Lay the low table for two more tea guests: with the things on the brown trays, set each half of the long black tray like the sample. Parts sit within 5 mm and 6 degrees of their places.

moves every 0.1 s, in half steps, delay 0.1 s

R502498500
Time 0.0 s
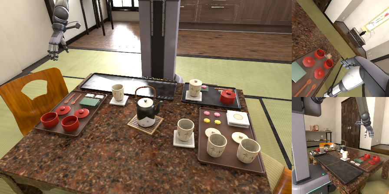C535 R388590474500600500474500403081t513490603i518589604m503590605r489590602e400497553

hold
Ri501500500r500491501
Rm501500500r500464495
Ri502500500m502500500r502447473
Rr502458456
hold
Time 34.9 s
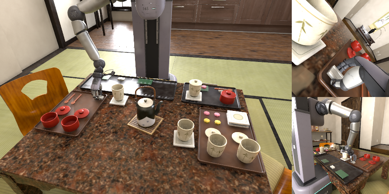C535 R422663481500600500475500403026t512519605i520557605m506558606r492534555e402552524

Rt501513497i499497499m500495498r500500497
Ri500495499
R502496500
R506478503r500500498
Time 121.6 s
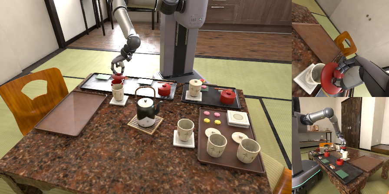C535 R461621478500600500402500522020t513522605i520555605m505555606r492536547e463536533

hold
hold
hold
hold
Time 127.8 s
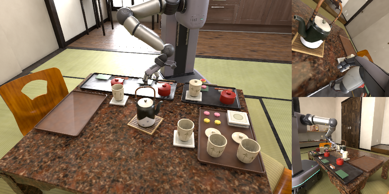C535 R507636470500600501408500461037t513515604i520565605m505564605r492534556e471556509

R592508436498448500500
R592508436498450500500
R594508436500448500500
R594508436500448500500
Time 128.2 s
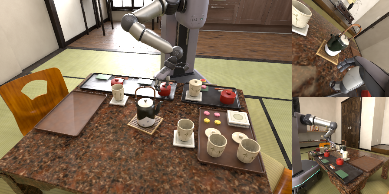C535 R522638460500600500422500437037t513515604i520565605m505564605r492534556e478562502

R594508438500448498500
R592510438500448498500
R592512438500448500500
R592516438498448500500e550524462
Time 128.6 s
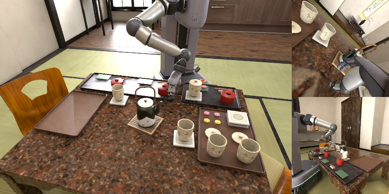C535 R537639450500600501444501417037t513515604i520565605m505564605r492534556e485565494

R590518438498448500500e551524465
R590522438498448500500
R590526440500448500500
R588530442500448500500
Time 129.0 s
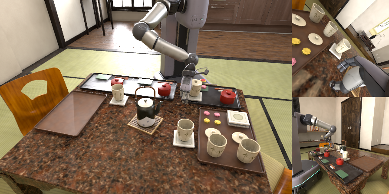C535 R551643440500600500469500405037t513515604i520565605m505564605r492534556e494569489

R588534442500448498500
R588538442498448498500
R586544442498450498500e570524476
R575544449498456500500
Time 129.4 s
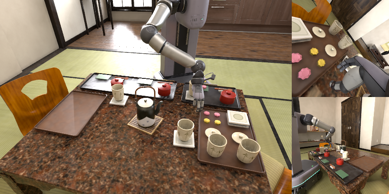C535 R565649430500600500498500400037t513515604i520565605m505564605r492534556e504571484

R560542459498464500500
R541532474498476500500
R523522486500486500500
R511512495
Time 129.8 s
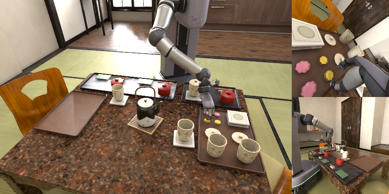C535 R573655425500600500514500401037t513515604i520565605m505564605r492534556e513574482

hold
hold
hold
R500498500
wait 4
R498498500
hold
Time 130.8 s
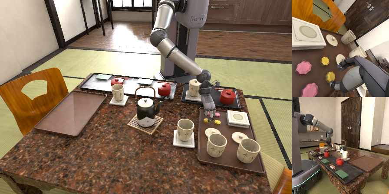C535 R574656425500600500515500401037t513515604i520565605m505564605r492534556e513575482

hold
hold
R500510500t500497500i500502500m500502500
R500524502
R502534502
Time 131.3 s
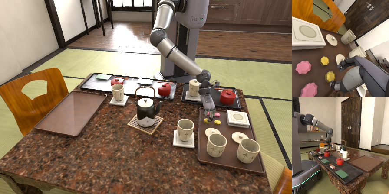C535 R573657425500600500515500401040t513513604i520566605m505565605r492534556e514575482

R502534502
R502526502
R500518502
hold
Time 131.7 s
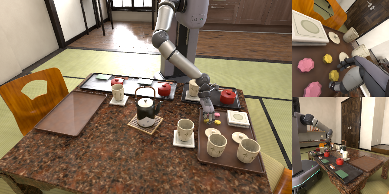C535 R573662425500600500515500401042t513512604i520566605m505566605r492534556e516577482

hold
R500500500
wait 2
Rt500505500i500496500m500496500
Rt500511500i500489500m500489500
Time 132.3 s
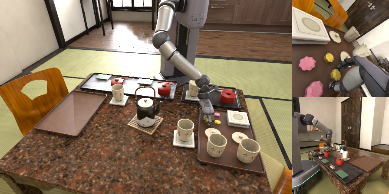C535 R573663425500600500515500401042t513512604i520566605m505566605r492534556e516578482

Rt500505500i500498500m500498499r500500499
Ri500499500m500498500r499500500
Rt500503500i500496500m500496500
Rt500503500i500495500m500496500r500500501
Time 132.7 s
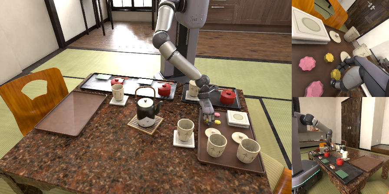C535 R573663425500600500515500401030t513518604i520561605m505561605r491534555e516578482

Ri500495500m500496500r501500500
Ri500499500m500499500
R500496502t501505499i500499499m500498499r500500498
R498478504500502500500r500500497
